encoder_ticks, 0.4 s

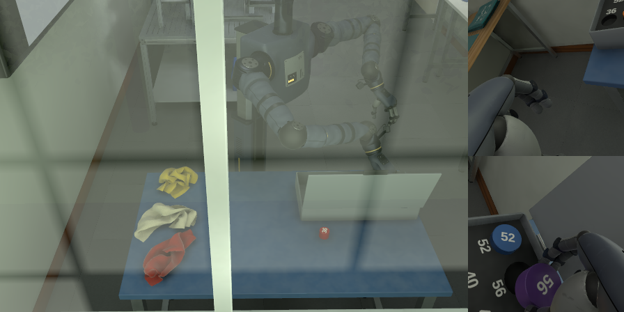R joints 76 23 -97 91 39 -75 89, 596 -57 121, -1 0 -100, 99 -16 -1, 49, tips 16 14 124, 24 78 125, 6 78 125, -10 43 56, -22 42 51. L joints 65 82 -90 140 32 -62 74, 397 281 162, 0 0 -100, -100 1 0, 60, tips 15 -9 124, 24 -84 125, 7 -85 125, -10 -40 66, -21 -39 60. Torso joints 761. Base. Camera 1127 -1390 1272, -56 57 -60, 72 69 -2
2912,2306,949,3083,2494,1199,3056,49,16,14,124,24,78,125,6,78,125,-10,43,56,-22,42,51,2786,2983,1023,3646,2409,1343,2886,60,15,-9,124,24,-84,125,7,-85,125,-10,-40,66,-21,-39,60,761,0,0,2048

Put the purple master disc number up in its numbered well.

2905,2274,957,3015,2496,1225,3030,34,17,36,120,23,66,124,6,66,122,-10,42,56,-21,41,51,2787,2984,1023,3646,2409,1343,2886,60,15,-9,124,24,-85,125,7,-85,125,-10,-41,66,-21,-39,60,761,0,0,2048
